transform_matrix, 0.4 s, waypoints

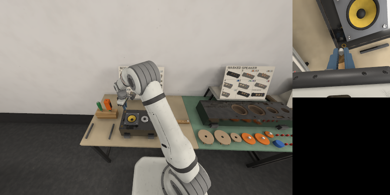R 531 350 181, 1 0 -100, -97 24 -1, 12. Base. Head 2 44. Camera 5 153 816, 72 3 -70, 4 -100 0
matrix: -0.240 -0.971 0.008 0.531 -0.971 0.240 0.001 0.350 -0.002 -0.008 -1.000 0.181; gripper: 0.012
base: 0.000 0.000 0.000
head: 0.035 0.773

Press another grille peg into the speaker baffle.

matrix: -0.254 -0.967 0.009 0.528 -0.967 0.254 0.001 0.363 -0.003 -0.008 -1.000 0.161; gripper: 0.000
base: 0.000 0.000 -0.001
